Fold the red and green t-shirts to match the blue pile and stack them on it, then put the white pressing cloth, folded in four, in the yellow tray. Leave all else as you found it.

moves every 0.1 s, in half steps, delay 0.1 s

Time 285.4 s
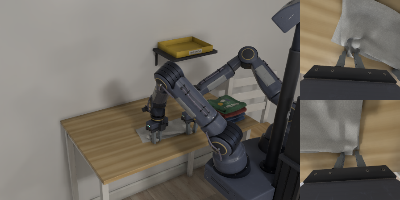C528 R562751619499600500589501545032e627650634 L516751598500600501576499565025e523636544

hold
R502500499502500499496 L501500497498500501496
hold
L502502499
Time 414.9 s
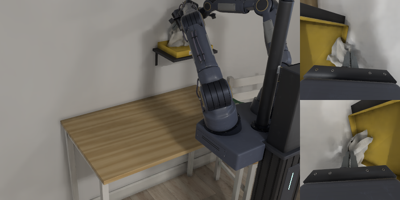C528 R560642734450567555521570432003e643592647 L542642724473568569454429553002e552602606

R524518457495498496500 L524518457495502496500
R524524457494498495500 L524524457495502496500
R522524458494498495500 L523524460492500496500
R520526459489498495500 L521528461488502494500
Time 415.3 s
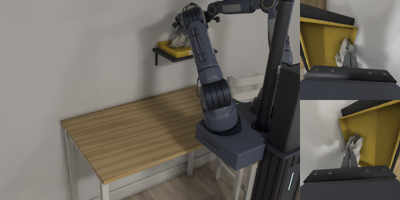C528 R565646726451570552523568430003e649587643 L547646715476571567453431556002e551595599

R520530462485496493500 L521530461485504493500
R519532467484496491500 L518530466484504491500
R517532471483496490500 L516530470483502490500
R513530474483494490500 L513532474482502488500
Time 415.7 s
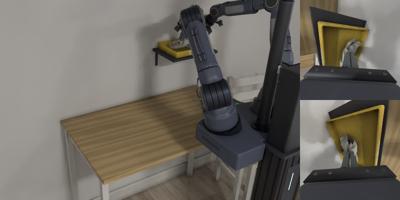C528 R569653719454578543528559424003e652586642 L551653708481578559450440563002e549593597

R510532476482494488500 L513532476480504489500
R511530480480494489500 L509530482480504489500
R509528484480494489500 L509528484480504489500
R506526488483496490500 L506526488483504490500
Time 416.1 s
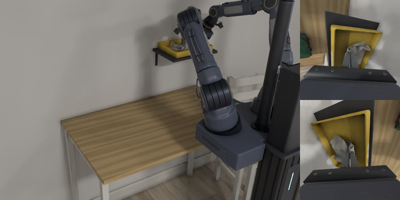C528 R571660714459586530536545418003e651588645 L554660704489587548448454572002e547596599

R504522492487496492500 L503522491486504490500
R502518492488496494500 L502520492487502492500
R503516493488498494500 L503516493488502494500
R503514493487498492500 L503514493488502494500
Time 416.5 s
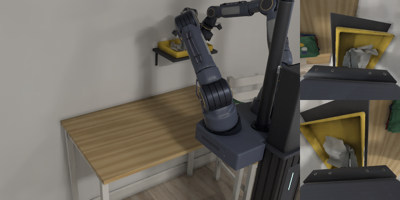C528 R572665713464591520541535415003e649591649 L554665703496592538447466577002e545600603

R503512493490496492500 L501512494490502492500
R501508494494498495500
hold
L502498496
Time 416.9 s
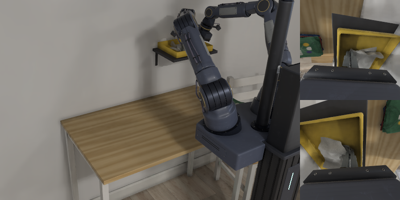C528 R572667712468594513543527414003e647594651 L555667702500594533447472580002e544604605

hold
hold
hold
hold
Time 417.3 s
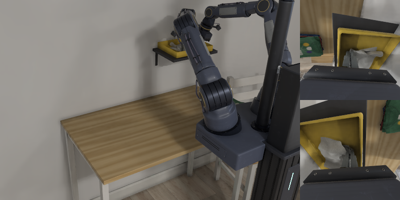C528 R573667712468594513543527414003e647594651 L555667702500594533447472580002e544604605

hold
R498498501500500500510 L498498501500500500505
R496498505500500500506 L497500502498500501507
R496500505 L498500504
R498500504500498500509 L498500501500502500510
L500498500
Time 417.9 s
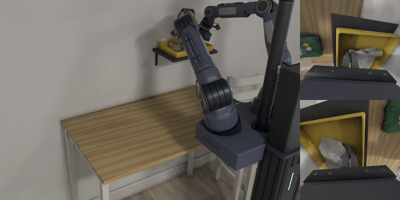C528 R572667714468594513543527414006e646595652 L554667703500595532447473580008e545605606

R500496500500500500508 L499498498500500500504
L499498498
R501498497501500502505 L499496498500500500505
R502490496 L499488496501500502500
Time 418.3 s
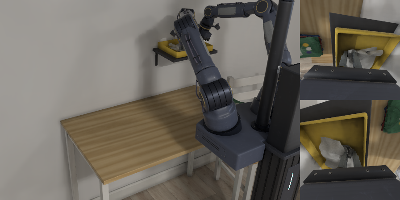C528 R572667714467594513544527414016e646595652 L554667704500595532447473580016e545605607

R505480497504502502505 L500480493504500502505
R508468497 L499468491504500502500
R509460496504500502500 L496460488504500502500
R510452498508502504500 L495454486508498504500
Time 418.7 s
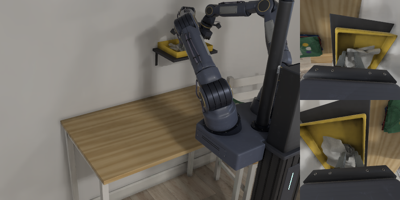C528 R573664714466593515543529414026e647594651 L554663703499594534447471580026e545603605

R513448498510502508500 L493450486512498506500
R518440497512504506500 L490440482513498508500
R520442498512504506500 L489440481512498506500
R513460498 L493460486
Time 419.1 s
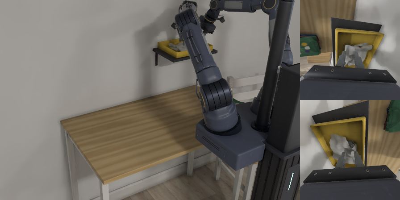C528 R576653714463590522540536416026e652589646 L552653700495591540448463577026e545597599

hold
hold
hold
R495510496496498498491 L489506530505498504491
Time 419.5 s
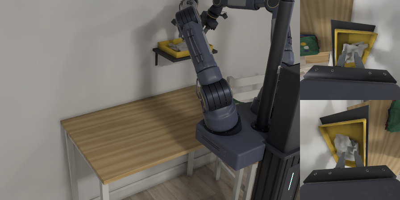C528 R577648714461589525538540417026e654587644 L551648699493590543448460576026e545594596

R491520497495498496483e475512513 L478512559512496506483
R487528502494498495500e471514515 L472522573512496506500
R486528497492498496481 L475524566512498506481
R487530495492498496500 L478528559512498506500
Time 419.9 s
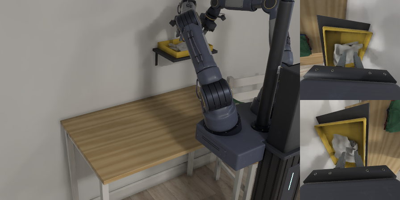C528 R575652715463591521540536416022e651589646 L547651709489587548448454572015e547600603

R487532495495498496492 L479532554511498505495
R487536495495498496500 L479540551509498506500
R487536495495500496500 L481542547509498506500
R492520496 L489526527
